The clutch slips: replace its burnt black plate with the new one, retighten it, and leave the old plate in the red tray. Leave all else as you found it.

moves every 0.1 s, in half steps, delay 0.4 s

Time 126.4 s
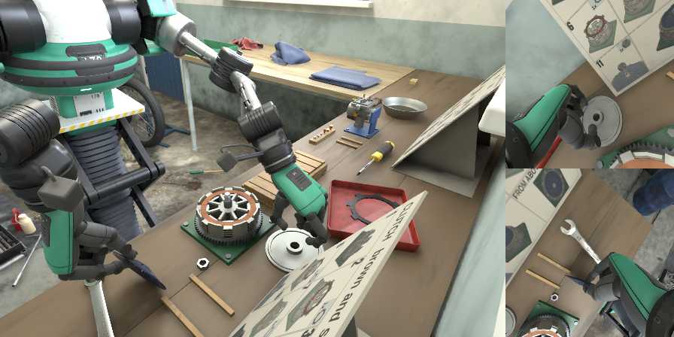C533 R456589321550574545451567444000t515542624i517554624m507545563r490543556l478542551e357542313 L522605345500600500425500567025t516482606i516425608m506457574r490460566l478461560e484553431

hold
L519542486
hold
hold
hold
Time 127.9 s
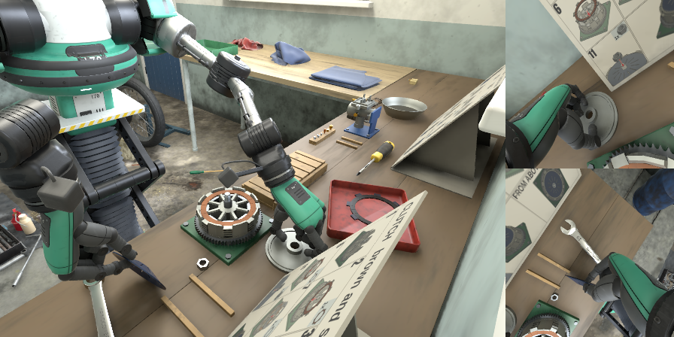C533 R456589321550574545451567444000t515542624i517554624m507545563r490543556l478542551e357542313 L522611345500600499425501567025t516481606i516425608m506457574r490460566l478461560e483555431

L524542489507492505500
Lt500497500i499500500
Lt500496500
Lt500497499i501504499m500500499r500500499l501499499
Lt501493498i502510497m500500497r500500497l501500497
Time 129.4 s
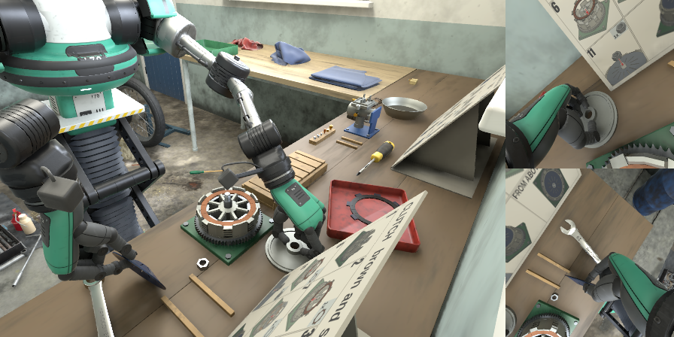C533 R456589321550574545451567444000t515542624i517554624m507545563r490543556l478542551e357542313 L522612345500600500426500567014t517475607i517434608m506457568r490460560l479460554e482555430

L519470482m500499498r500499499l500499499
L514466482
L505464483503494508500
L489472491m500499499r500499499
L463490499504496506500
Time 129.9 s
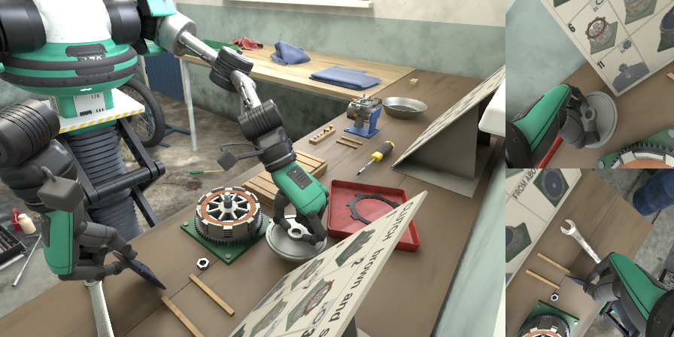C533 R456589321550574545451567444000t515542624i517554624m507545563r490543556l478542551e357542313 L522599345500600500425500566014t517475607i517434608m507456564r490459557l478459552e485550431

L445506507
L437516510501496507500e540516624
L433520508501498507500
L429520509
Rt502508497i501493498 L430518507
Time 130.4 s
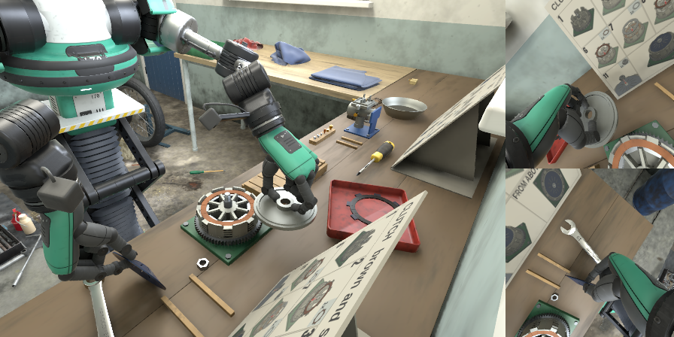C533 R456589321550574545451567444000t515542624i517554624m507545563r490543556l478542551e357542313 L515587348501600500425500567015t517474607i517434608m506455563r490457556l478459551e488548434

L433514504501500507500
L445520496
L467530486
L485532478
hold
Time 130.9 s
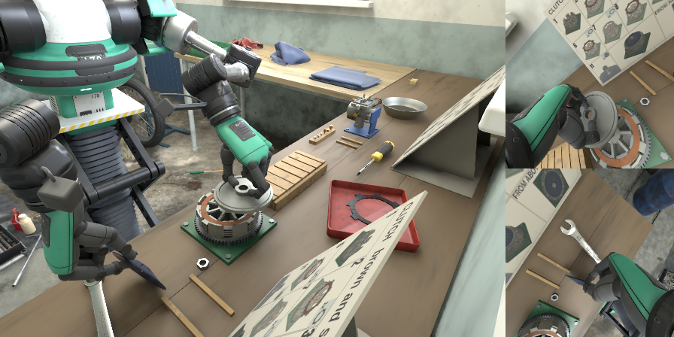C533 R456589321550574545451567444000t516542623i517554625m507545563r490543556l478542551e357542313 L494587359500600500425500566015t517474607i517434608m506455562r490457556l478459551e490552444

hold
hold
hold
hold
L500514470
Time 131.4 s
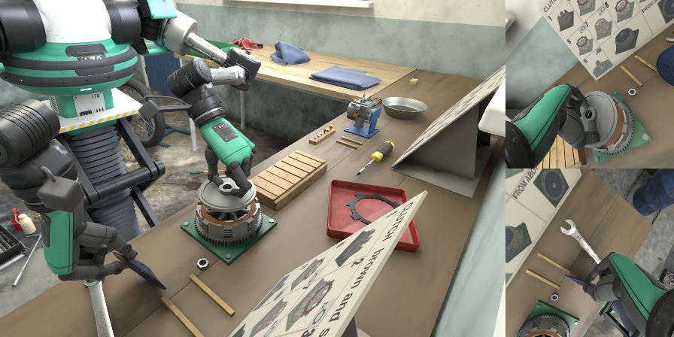C533 R456589321550574545451567444000t516542624i517554625m507545563r490543556l478542551e357542313 L490589361500600500425500567015t517474607i517434608m506455562r490457556l478459551e490554445

hold
hold
hold
L500520470
L499524471
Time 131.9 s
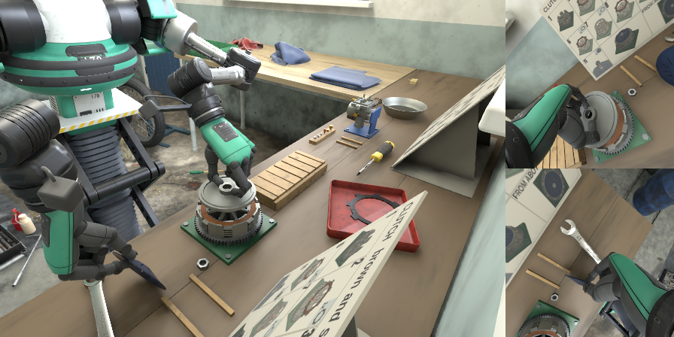C533 R456589321550574545451567444000t516542624i517554625m507545563r490543556l478542551e357542313 L490589361500600500425500567015t517474607i517434608m506455562r490457556l478459551e490554445

L499526471
L501526472500498504500
L501526472
L499526471e522496590
L500526470
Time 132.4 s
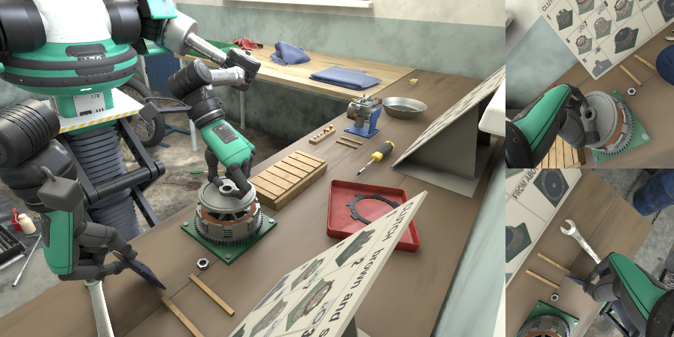C533 R456589321550574545451567444000t516542624i517554625m507545563r490543556l478542551e357542313 L490591361500600500425500567015t517474607i517434608m506455562r490457556l478459551e490555446

L500526470
L499526471
L499526471
L501526472
L499526471
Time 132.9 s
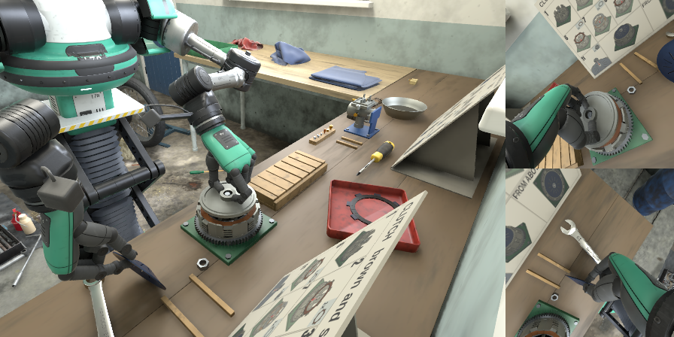C533 R456589321550574545451567444000t516542624i517554625m507545563r490543556l478542551e357542313 L490594361500600500425500566015t517474607i517434608m506455562r490457556l478459551e490555446

L501526472
L501526472
L501522472
hold
hold
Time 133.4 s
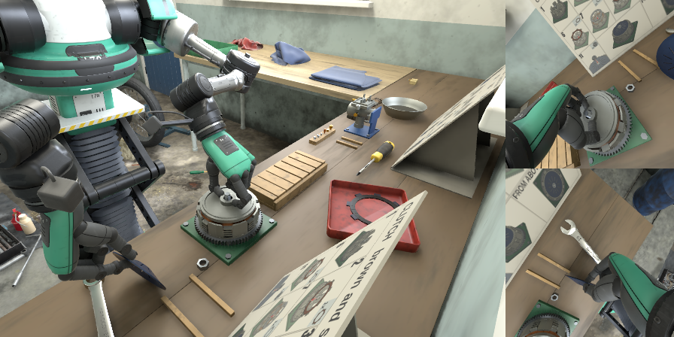C533 R456589321550574545451567444000t516542624i517554625m507545563r490543556l478542551e357542313 L490597361500600500425500567015t517474607i517434608m506455562r490457556l478459551e489556447

Lt500494497i501507497
Lt499500500i500501500
Lt500501500i500499500
Lt500502500i500498500
Lt500503500i500498500
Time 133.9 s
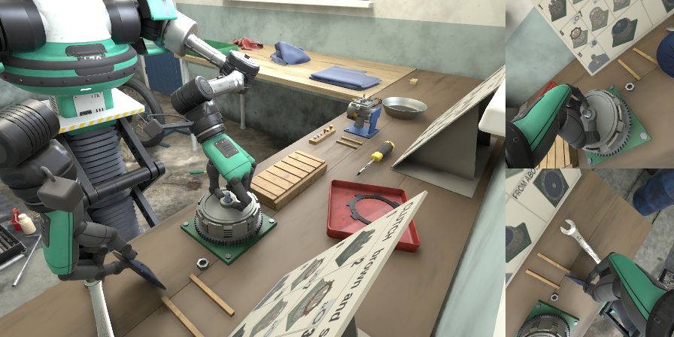C533 R456589321550574545451567444000t516542624i517554625m507545563r490543556l478542551e357542313 L490597361500600500425500567015t517475607i517434608m506455562r490457556l478459551e489557447

Lt500503500i500497500
Lt499506499i499494499m500501504r500500503l500500502
Lt499503499m500502507r500501504l500501503
Lm500501508r500502507l501502506
Lm500500507
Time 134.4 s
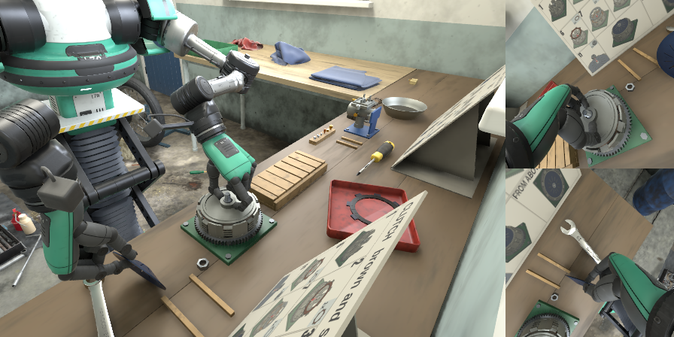C533 R456589321550574545451567444000t516542624i517554625m507545563r490543556l478542551e357542313 L490597361500600500425500566019t517477607i517431608m506455562r490457556l478459551e489557447

Li500499500m500500505r499500503l500500503
L501514472r500500502l500500502
L501502472t500501500r500500502l500500502
L499484471
L500468474500500504500r500500502
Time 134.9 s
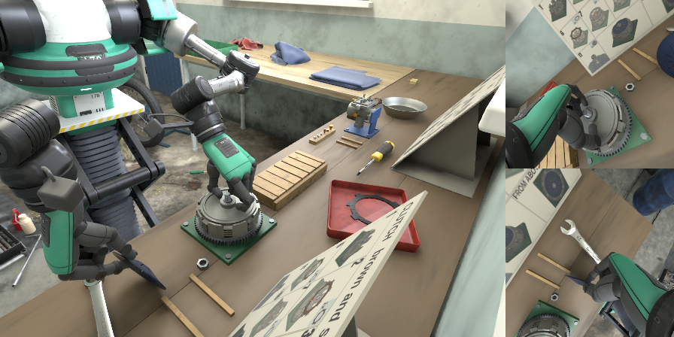C533 R456589321550574545451567444000t516542624i517554625m507545563r490543556l478542551e357542313 L490597361500600500425500566025t516481606i516426607m506456572r490459563l479461557e489557447

L501458478
L504450486499500506500
L505440498499504506500e535466611
L507438514499508506500e536464633
L502442531497514507500e530468659
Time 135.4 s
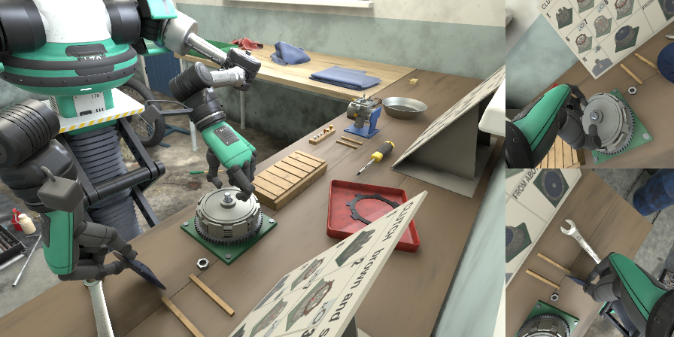C533 R456589321550574545451567444000t516542624i517554625m507545563r490543556l478542551e357542313 L491588362500600500425500567026t516482606i516425607m506457574r490459566l478461559e491554446

L493448541494520508500e520470681
L490452544492526508500e509464693
L485456539492528508500e494458696
L482458532492530508500e478450693
L480462531496532509500e462442690
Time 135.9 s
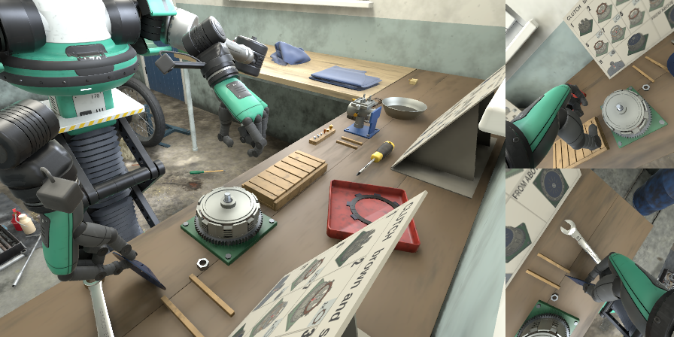C533 R456589321550574545451567444000t516542624i517554625m507545563r490543556l478542551e357542313 L498572377500600500428500569026t516482606i516425607m506457574r490459566l478461559e497546460

L480468531501532509500e448434687
L480472517501532509500e438432669
L478480501501530507500e432436647
L471492477504528506500e437444626
L461508449
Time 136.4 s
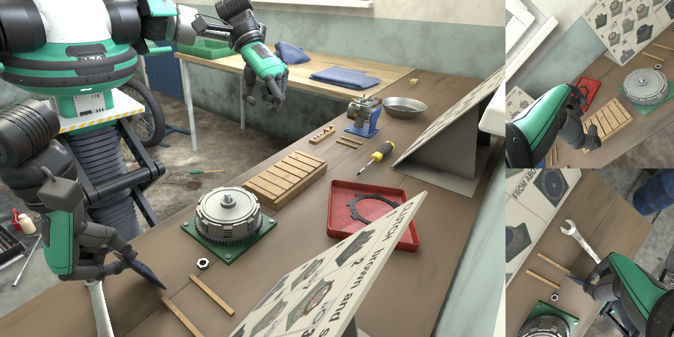C533 R456589321550574545451567444000t516542624i517554625m507545563r490543556l478542551e357542313 L508562402500600500434500576026t516482606i516425607m506457574r490459566l478461559e497538483

hold
hold
hold
Rt502507498i501492497
R511504500
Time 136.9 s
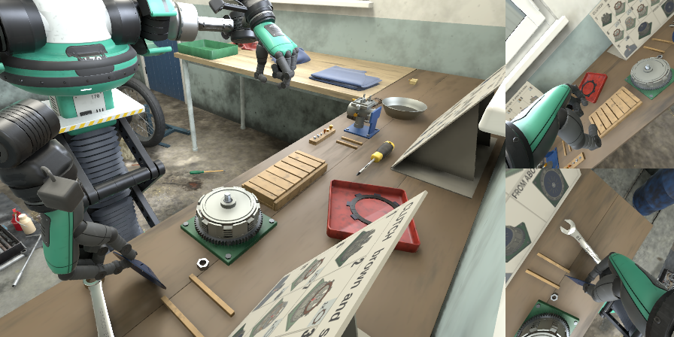C533 R456589321550574545451567444000t516542624i517554625m507545563r490543556l478542551e357542313 L513555416500600500438500579026t516482606i516425607m506457574r490459566l478461559e491531501

R511492500
R511480500
R514472504504496500500
R517468507506498496500
R522462514510500491500
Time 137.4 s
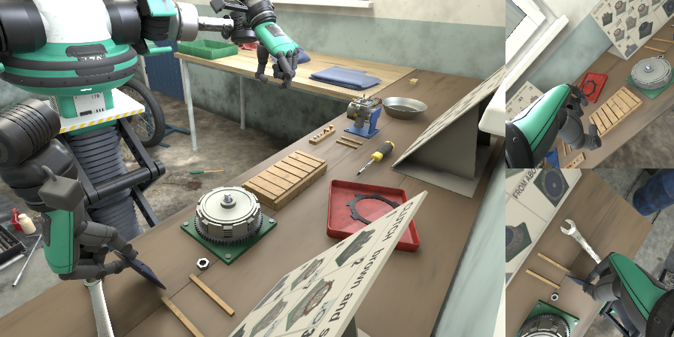C533 R456588322550574545451567444000t516541624i516554625m507545563r490543556l478542551e357541313 L514556416499600500438500578026t516482606i516425607m506457574r490459566l478461559e491531500

R525458522515504489500
R531458529515506489500
R535462535515504489500
R543470542516504487500
R548476546514504487500
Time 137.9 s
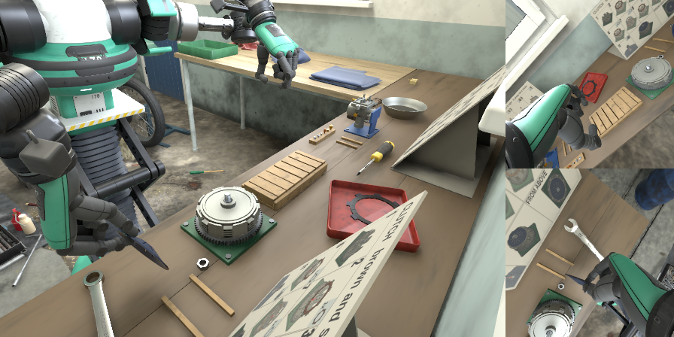C533 R458578324555570546452572449000t516541624i516554625m507545563r490543556l478542551e357540312 L514556416499600500438500578026t516482606i516425607m506457574r490459566l478461559e491531500

R550484550514504488500e573486507
R552488551512504492500
R551494553509502493500
R550498550507500494500
R549502549503498497500
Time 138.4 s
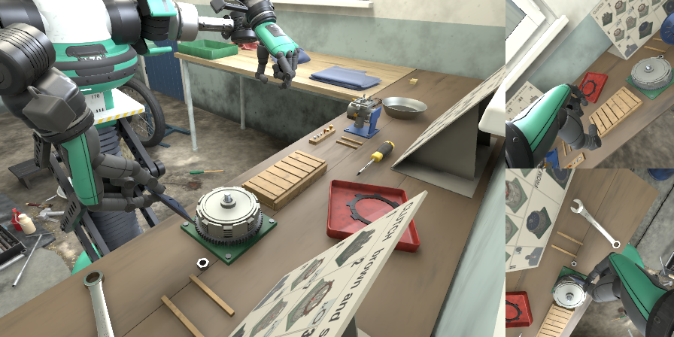C533 R469567337568555548457583465000t516541624i516554625m507545563r490543556l478542551e360540313 L514556416500600500438500578026t516482606i516425607m506457574r490459566l478461559e491530500

R547506548503500497500
R544510545
R540514539503500499500
R533520529
R525528522e583484529
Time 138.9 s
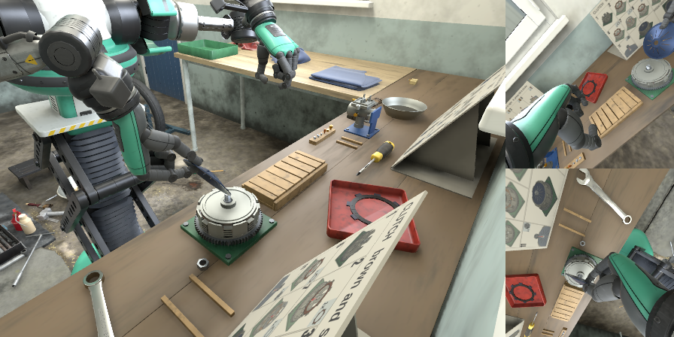C533 R479565350572550548459587471000t516541624i516554625m507545563r490543556l478542551e368542314 L514556416499600500438500578026t516482606i516425607m506457574r490459566l478461559e491530500

R522532514
R521530511
R515522506
Rt500508497
hold
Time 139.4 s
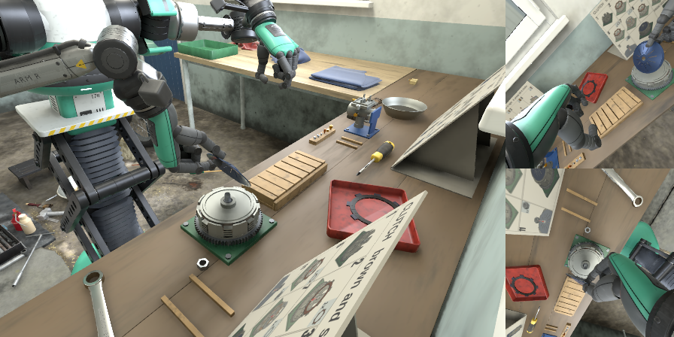C533 R487568360574548547460588472000t516541624i516554625m507545563r490543556l478542551e376543317 L514555416500600500438500578026t516482606i516425607m506457574r490459566l478461559e491530501

hold
R506506496
hold
R511508496
R511508496
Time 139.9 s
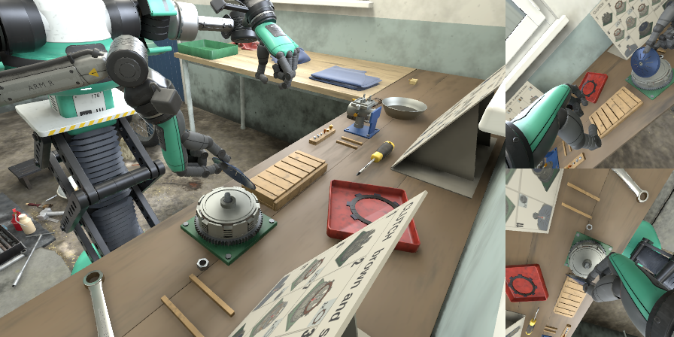C533 R489571361574548547460588472000t515542624i516554625m507545563r490543556l478542551e378544318 L514556416499600500438500578026t516482606i516425607m506457574r490459566l478461559e491530501

hold
hold
R504516495503500499500
R502526494504500500500
R499530491507498499500
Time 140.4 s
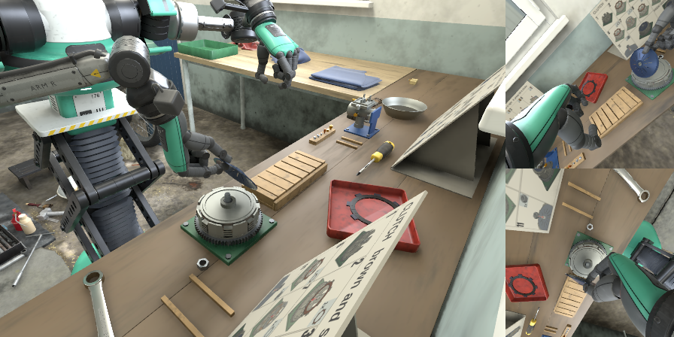C533 R489571361574548547460588472000t515542624i516554625m507545563r490543556l478542551e378544318 L514556416499600500438500578026t516482606i516425607m506457574r490459566l478461559e491530501

R498528488509498495500
R499530487513498490500
R497530486516494487500
R494530484517492486500
R493528482517492486500
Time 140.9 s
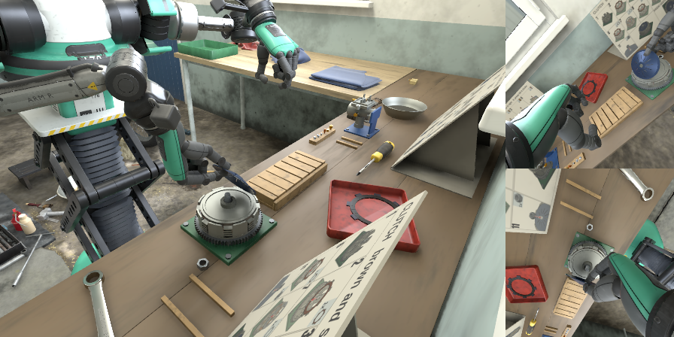C533 R488575360575546548462589475000t515542624i516554625m507545563r490543556l478542551e376546318 L514556416499600500438500578026t516482606i516425607m506457574r490459566l478461559e491530501

R494528484515492485500
R495530487511492485500
R497528488507492490500
R498524490504490491500
R498524490501490492500
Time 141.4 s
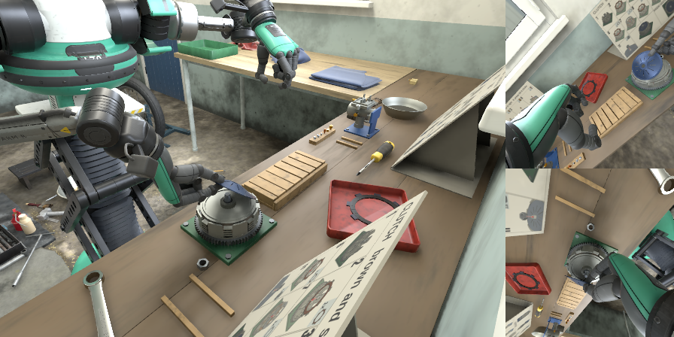C533 R486580357580526555476596490000t515542624i516554625m507545563r490543556l478542551e366554318 L514556416499600500438500578026t516482606i516425607m506457574r490459566l478461559e491530501

R498526490501490494500
R501518492
hold
hold
R505510498
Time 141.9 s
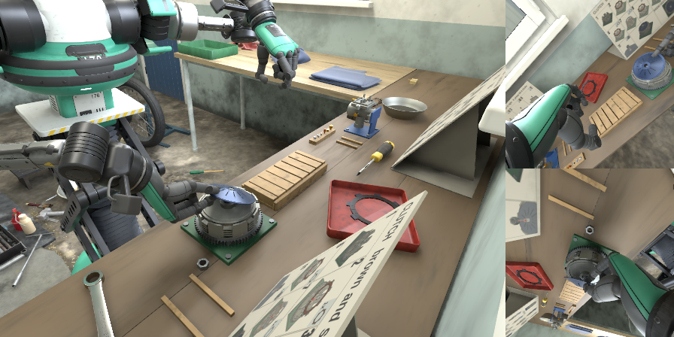C533 R484585355582516556482598498000t515542624i516554625m507545563r490543556l478542551e361558320 L514556416499600500438500578026t516482606i516425607m506457574r490459566l478461559e491530501

hold
R503508499
R500508500494488498500
R501508498
hold
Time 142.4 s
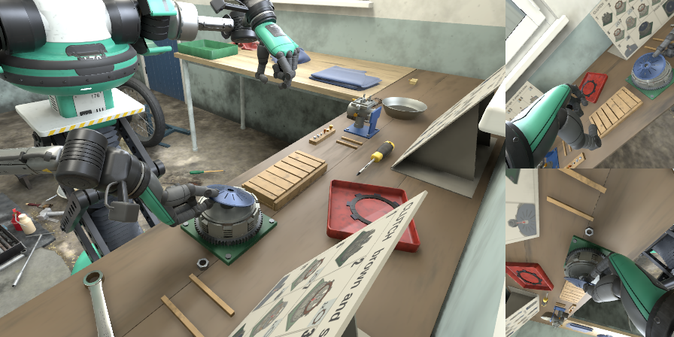C533 R484585355582515556483598498000t515542624i516554625m507545563r490543556l478542551e361559320 L514556416499600500438500578026t516482606i516425607m506457574r490459566l478461559e491530501

Rt502507498
hold
hold
R503512497
R502516494492490499500
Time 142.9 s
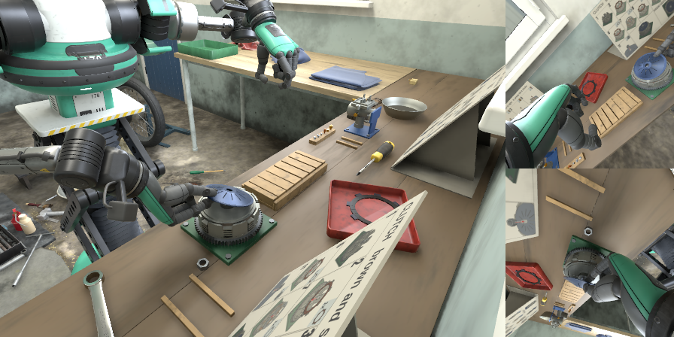C533 R483585355581515556483598498000t515542624i516554625m507545563r490543556l478542551e360558320 L514556416499600500438500578026t516482606i516425607m506457574r490459566l478461559e491530501

R502518494491490501500
R502518496490490502500
R502518496
R503516497491488501500
R505516498490488502500
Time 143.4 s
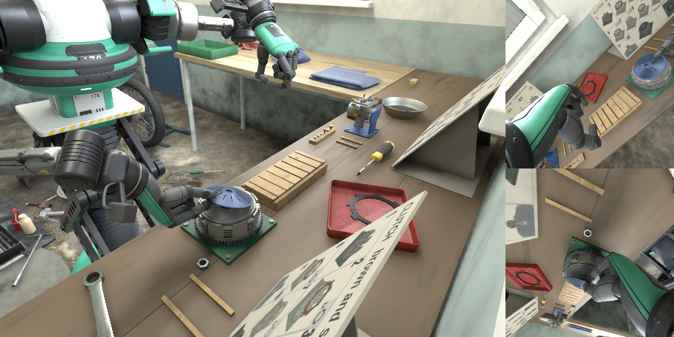C533 R483586354581516556482598497000t516542624i516554625m507545563r490543556l478542551e360558320 L514556416499600500438500578026t516482606i516425607m506457574r490459566l478461559e491530501

R505514498
hold
R505512498
hold
hold
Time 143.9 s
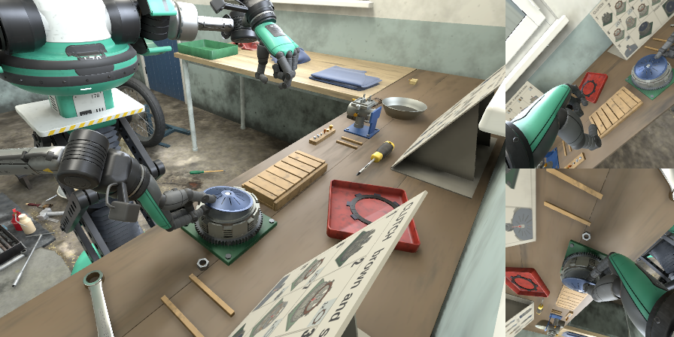C533 R482588354580521556479598493000t516542624i516554625m507545563r490543556l478542551e361558320 L514556416499600500438500578026t516482606i516425607m506457574r490459566l478461559e491530501

Rt500505498i501494498
Rt500501499i500498499
Rt500499500i500501500
R505508498t500498500i500501500
Rt500498500i500502500
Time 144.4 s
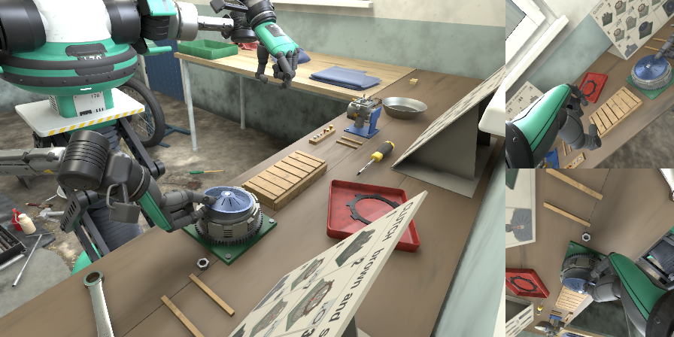C533 R482589354580521556479598493000t516542624i516554625m507545563r490543556l478542551e361558320 L514556416499600500438500578026t516482606i516425607m506457574r490459566l478461559e491530501

Rt500498500
hold
R501510494
R498510490
R496512489
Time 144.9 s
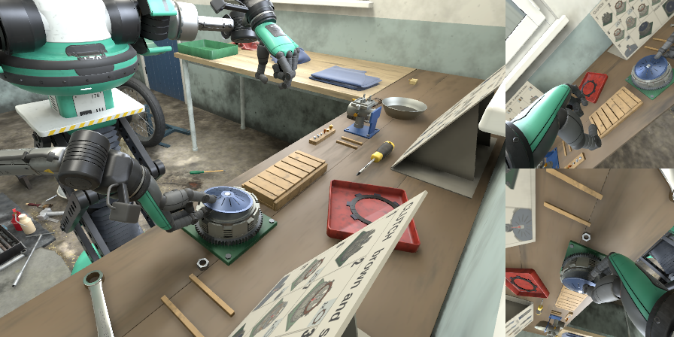C533 R482589354580521556479598493000t515540624i516557625m507545563r490543556l478542551e361558320 L514556416499600500438500578026t516482606i516425607m506457574r490459566l478461559e491530501

R496512489
R497512488
R498512488
R498512490i499499499
R496512489
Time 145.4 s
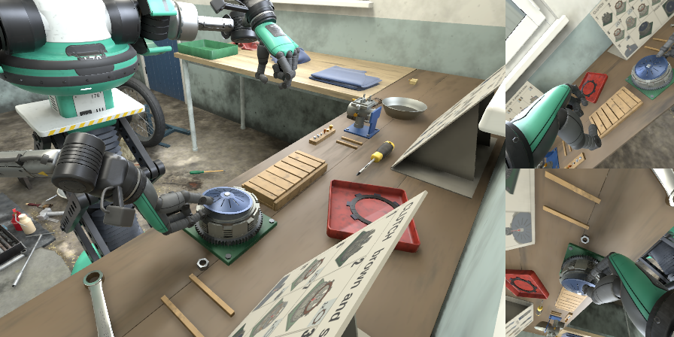C533 R481589352580521555479597493000t515539624i516558625m507545563r490543556l478542551e360558319 L514556416499600500438500578026t516482606i516425607m506457574r490459566l478461559e491530501

R495512487
R494510484492488499500t500498500m500500502r500499501l500499501
R492506479490484498500t500497501i500501501r500497503l500500503
R492502477486476496500t500493501i499505501m500499507r500498506l500499504
R499498478476466494500t500488501i499510501m500497506r500499504l501498506
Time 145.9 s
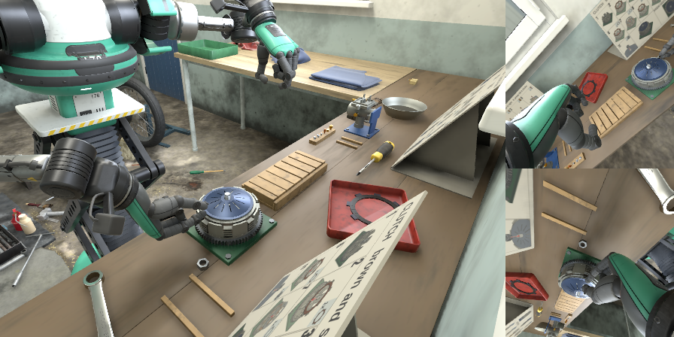C533 R478590350581521555479597493000t515539624i516557624m507545563r490543556l478542551e358558319 L514556416499600500438500578026t516482606i516425607m506457574r490459566l478461559e491530501

R506492476466454492500t500487500i499512500m500499507r500500503e549470488
R510488476458444491500m499500505r500500502l500499502e558464488
R511486479454440491500l500500502e560464491
R513484480452438490500i500502500m500500502r500500502e563462494
R513488480452436490500m500500501r500500502e563462496
